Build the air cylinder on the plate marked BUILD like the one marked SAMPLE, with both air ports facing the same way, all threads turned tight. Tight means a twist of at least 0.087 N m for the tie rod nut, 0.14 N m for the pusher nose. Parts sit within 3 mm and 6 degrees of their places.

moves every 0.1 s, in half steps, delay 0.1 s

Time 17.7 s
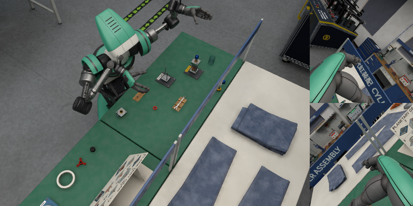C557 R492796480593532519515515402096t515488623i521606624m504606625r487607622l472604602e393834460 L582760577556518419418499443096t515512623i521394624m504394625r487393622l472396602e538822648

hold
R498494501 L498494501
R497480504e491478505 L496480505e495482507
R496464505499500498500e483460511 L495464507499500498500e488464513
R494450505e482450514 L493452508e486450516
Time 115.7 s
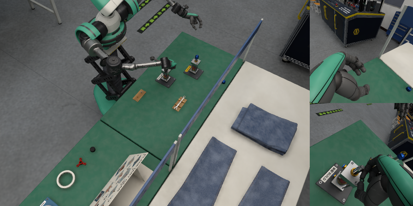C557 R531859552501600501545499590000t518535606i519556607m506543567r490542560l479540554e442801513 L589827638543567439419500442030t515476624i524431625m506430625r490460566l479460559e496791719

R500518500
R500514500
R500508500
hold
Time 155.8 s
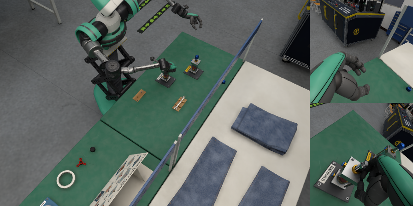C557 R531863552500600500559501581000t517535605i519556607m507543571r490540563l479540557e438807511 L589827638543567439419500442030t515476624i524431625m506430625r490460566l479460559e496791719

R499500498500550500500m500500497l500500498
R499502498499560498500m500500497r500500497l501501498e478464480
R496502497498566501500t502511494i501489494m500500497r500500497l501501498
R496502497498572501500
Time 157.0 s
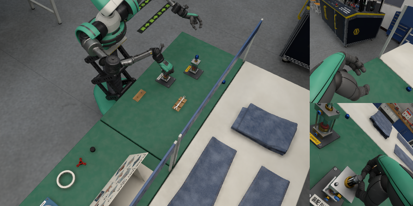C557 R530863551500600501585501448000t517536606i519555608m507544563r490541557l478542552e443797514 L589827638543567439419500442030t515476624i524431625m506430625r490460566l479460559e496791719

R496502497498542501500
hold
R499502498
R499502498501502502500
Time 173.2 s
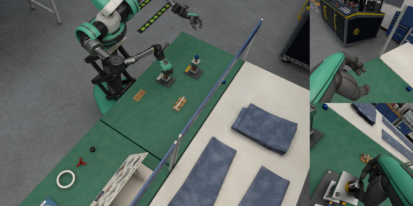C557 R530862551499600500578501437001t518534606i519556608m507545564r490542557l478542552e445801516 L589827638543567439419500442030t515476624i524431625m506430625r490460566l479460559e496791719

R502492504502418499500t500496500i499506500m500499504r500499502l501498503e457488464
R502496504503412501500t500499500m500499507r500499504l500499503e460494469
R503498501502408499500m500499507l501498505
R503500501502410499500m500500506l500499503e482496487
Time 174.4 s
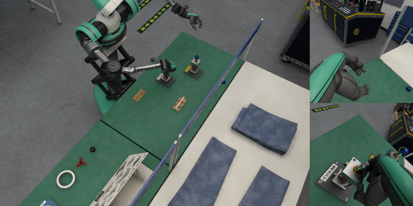C557 R531863552500600500545500589006t518532606i518562608m507543574r490541565l479539560e441809514 L589827638543567440419500442030t515476624i524431625m506430625r490460566l479460559e496791719

hold
hold
R500498500t499503500i500497500
Rt500505500i501495500
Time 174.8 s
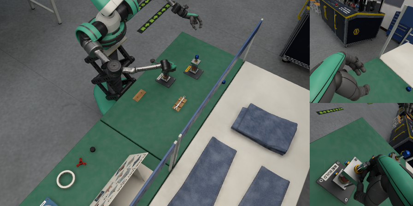C557 R530863552500600500545500589006t518532606i518563608m507543574r490540566l479539560e441809514 L589827638543567439419500442030t515476624i524431625m506430625r490460566l479460559e496791719

hold
Ri501495500
Rt500497500i500495500
Ri500495500
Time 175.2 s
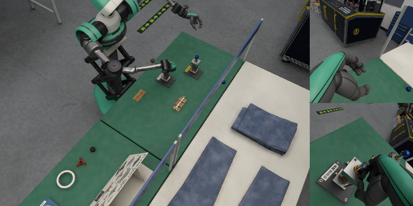C557 R531863552500600500545500589000t518535606i519557608m507543574r490540566l479539560e441809514 L589827638543567439419500442030t515476624i524431625m506430625r490460566l479460559e496791719

Rt500501499i500498498
Rt500504498i501497497m500500498r500501498l500500498
Rt500506498i501495497m500500497r500500497l500500497
Ri501494497m500500497
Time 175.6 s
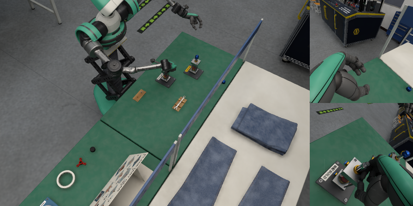C557 R531863552500600500545500589000t518535605i519556608m507543572r490541564l479539558e441809514 L589827638543567439419500442030t515476624i524431625m506430625r490460566l479460559e496791719

R500500500500506500500t500505498i501493497m500500497r500500497l500500497e497492495
R499502498498526501500t501506498i502492496m500500497r500500497e485486483
R501502497498546501500t501507497m500500497l501501498
R501504497500562500500t501508497i502491495m500500497r500501498l501501498
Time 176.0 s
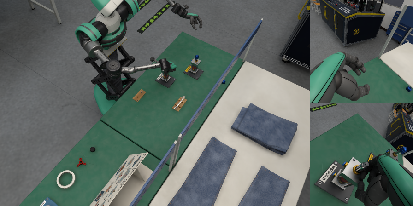C557 R531863552500600499560501580000t518535606i520556608m507543568r490540561l479540555e439807511 L589827638543567439419500442030t515476624i524431625m506430625r490460566l479460559e496791719

R498504496500570500500t501509496r500501498
R496504497500574500500i501490494m500501498l500501498
R497504499500578500500t501510495r500501498
R496504500500582500500e496484497
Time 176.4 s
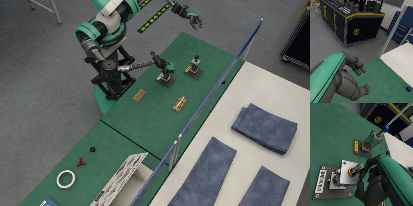C557 R531863552499600499590501544000t518535606i521556608m507544566r490541559l479541553e434802507 L589827638543567439419500442030t515476624i524431625m506430625r490460566l479460559e496791719

R496504500500586500500t501511495i499489493m500501498r499501498l500500499
R496504500500586500500t501511494i499488492
R496504500497584499500
R497504499497580499500
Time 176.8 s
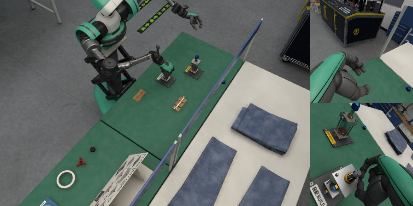C557 R530863551499600500598501483000t518536606i521556608m507545564r490542557l478541552e435799508 L589827638543567439419500442030t515476624i524431625m506430625r490460566l479460559e496791719

R496504497498574501500m500500499r500501499l500501499e539502532
R496504497500566500500
R496504497500556500500
R496504497498534501500
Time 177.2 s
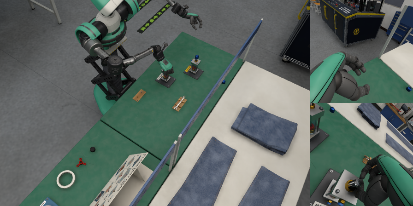C557 R530863552500600501574500433000t518535606i519556608m507545563r490543556l478542551e445801516 L589827638543567439419500442030t515476624i524431625m506430625r490460566l479460559e496791719

hold
hold
R498502496t501509496i501491495
R498500496500496500500t500503499i500497499
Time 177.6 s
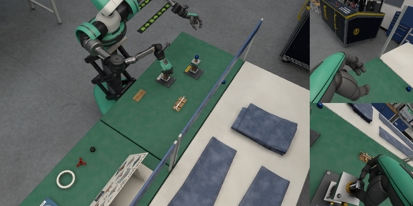C557 R530863552499600500570500429000t518535606i519556608m507545563r490543556l478542551e446801517 L589827638543567439419500442030t515476624i524431625m506430625r490460566l479460559e496791719

R499496498500474500500t500499500i500501500
R500492500501446502500t500498500e468488469
R501490502503426501500t500497500i500503500e458486461
R501492502503416501500t500496500i500506500m500499502r500499501l500499501e457492464
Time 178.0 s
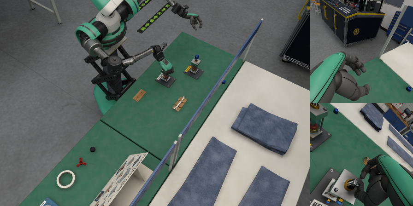C557 R530862551499600500587501450002t518534606i519556608m507545563r490543556l478542551e442800513 L589827638543567439419500442030t515476624i524431625m506430625r490460566l479460559e496791719

R501496502502410499500i499506500m500499505r500498504l500500503e460498469
R504498503502408499500t499499501m500498507r500499504l501498505
R503500501502412499500m500499507r500499503l500499503e483498488
R503498501502416499500m499500506r500499505l501498504
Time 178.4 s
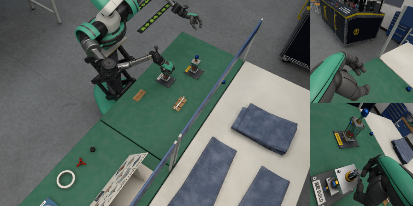C557 R530861552499600499597502522007t518531607i518563608m507543570r490541560l478540555e434799507 L589827638543567439419500442030t515476624i524431625m506430625r490460566l479460559e496791719

R503498501502418499500r500499505
R501504502502418499500l501499503
R501506502502420499500m500500501r500500502
R500508500502426499500l500500501
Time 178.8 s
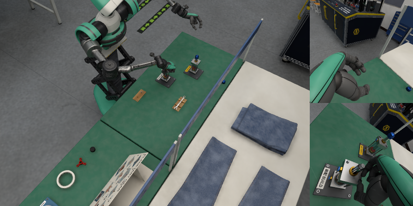C557 R530862552499600499568501574007t517531607i518563608m506543573r490540565l479539559e437806510 L589827638543567439419500442030t515476624i524431625m506430625r490460566l479460559e496791719

R500508500502440499500r500500501l500500501
R500504500499468498500
R498500501499490498500
hold
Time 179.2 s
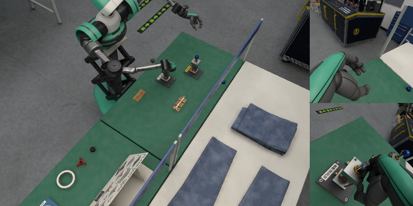C557 R530863552500600500545500589007t517531607i518563608m506543574r490540566l478539560e441809514 L589827638543567439419500442030t515476624i524431625m506430625r490460566l479460559e496791719

hold
R500500500i499499499
Rt500502499i500498499
Rt500505500i500495500
hold
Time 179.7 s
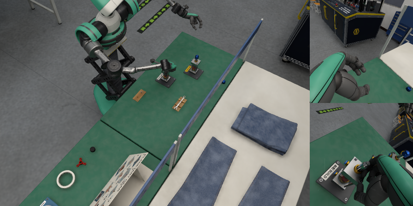C557 R530863552500600500545500589006t517531607i518563608m506543574r490540566l478539560e441809514 L589827638543567439419500442030t515476624i524431625m506430625r490460566l479460559e496791719

Rt500503500i500495500
Rt500497500i501494500
hold
Rt500499499i500498499
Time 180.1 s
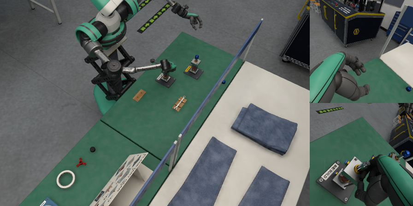C557 R530863552501600500545500589001t517534607i518557609m506543574r490540566l478539560e441809514 L589827638543567439419500442030t515476624i524431625m506430625r490460566l479460559e496791719

Rt501506497i501495496m500500498r500500498l500500498
Rt502511494i502491493m500500497r500500497l501500497
Rt501511494i502489492m500500497
R497500499500502500500t501511495i502487492m500500497r500500497l501501497
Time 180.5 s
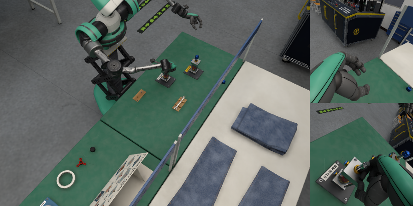C557 R531863552501600499545500589000t518536605i519556608m506543571r490540564l479539557e441809514 L589827638543567439419500442030t515476624i524431625m506430625r490460566l479460559e496791719

R498500501501518502500m500500497r500500497e490490489
R492506502499538503500t501512494i497489493m500500497l501500498
R494508501498556501500m500500497r500500497l500500498
R496508500498568501500m500500497l500500498
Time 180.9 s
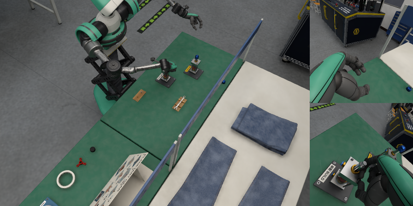C557 R531862552500600500558500582000t517536606i523555608m506543568r490540561l479540555e439807512 L589827638543567439419500442030t515476624i524431625m506430625r490460566l479460559e496791719

R496508502500574500500e475460477
R495508503500576500500t504512494m500500497r500501498l500501498e483462484
R495508503500580500500e492486493
R495508503500584500500e500498500
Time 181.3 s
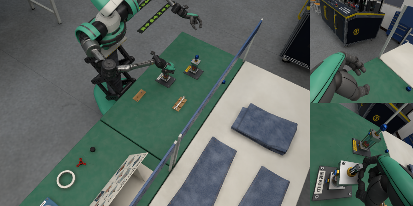C557 R531862551499600499594501534000t516536606i524555608m506544564r490540558l479540552e434800507 L589827638543567439419500442030t515476624i524431625m506430625r490460566l479460559e496791719

R495506503500586500500m500501499r500501498l500501499
R495506503500584500500
R496506505500580500500
R497508504498576501500r499502499e542502535
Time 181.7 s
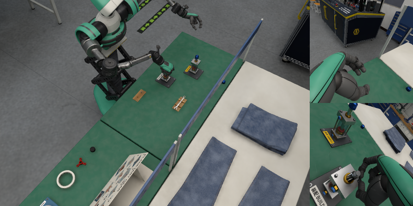C557 R530862551500600501598501480000t516536606i524555608m506544563r490541557l478541551e436800508 L589827638543567440419500442030t515476624i524431625m506430625r490460566l479460559e496791719

R497508504498568501500
R498506501498560501500
R499506503500540500500
R501506502500518500500t505513493
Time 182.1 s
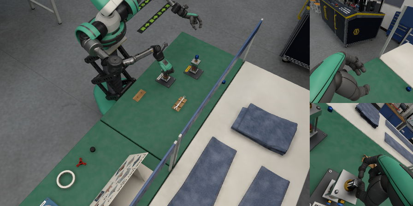C557 R529862551500600500575500434000t516536606i524555607m506544563r490543556l478542551e444800515 L589826638543567439419500442030t515476624i524431625m506430625r490460566l479460559e496791719

hold
hold
R501504502t504511494
R501502502501494502500t502505497i497495497
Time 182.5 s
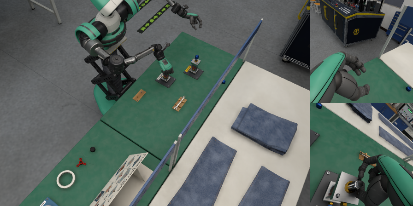C557 R529863551500600500570500428000t516536606i524555608m506544563r490543556l478542551e445801516 L589826638543567439419500442030t515476624i524431625m506430625r490460566l479460559e496791719

R504498503501472502500t500499500i500501500
R504494503500446500500e473488473
R502492504500426500500t500498500i502502500
R501492502500416500500t500497500i502503500
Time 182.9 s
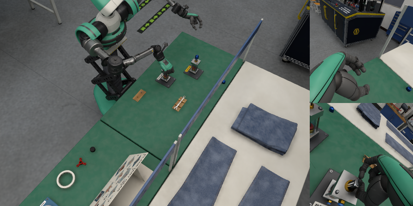C557 R530862551499600500583501445000t516535606i523555607m506544563r490543556l478542551e442800513 L589827638543567439419500442030t515476624i524431625m506430625r490460566l479460559e496791719

R501496502502410499500t500497500i499506500m500499505r500498504l501498502
R504498503503408501500t501498501i497506501m500500506r500499504l501498505e471494479
R503498501502412499500i495504501m500501507r500498507l500499504e486490489
R504498500502418499500m500500506l500499503
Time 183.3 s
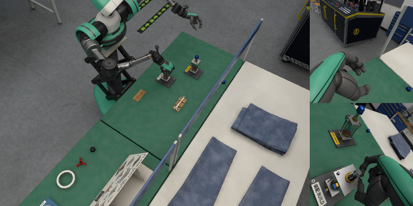C557 R530861552499600499599502515006t517532606i522562608m506544568r490541559l479540554e434798507 L589827638543567439419500442030t515476624i524431625m506430625r490460566l479460559e496791719

R503500501502420499500m500499505r500500503l500500502
R501502502502418499500i498500500r500500502
R500506500502418499500r500500502l501500502
R500510500502424499500m500500501r500500502
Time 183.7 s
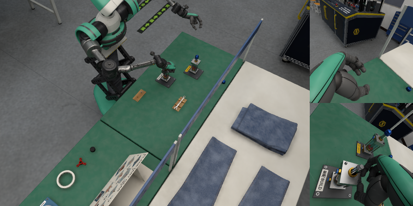C557 R531862552499600499573501569006t517531607i519563608m506543574r490541564l478540557e437806510 L589827638543567439419500442030t515476624i524431625m506430625r490460566l479460559e496791719

R498508501500440500500r500500502l500500502
R498504501500468500500l500500502
hold
hold
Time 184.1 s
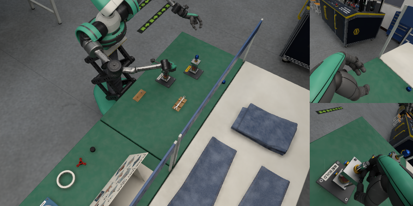C557 R531863552499600500544500590006t517531607i518562608m506543574r490541566l478539559e442809514 L589827638543567439419500442030t515476624i524431625m506430625r490460566l479460559e496791719

R500500500i499500499
hold
R500500500499510498500e494490492
R500498500499536498500
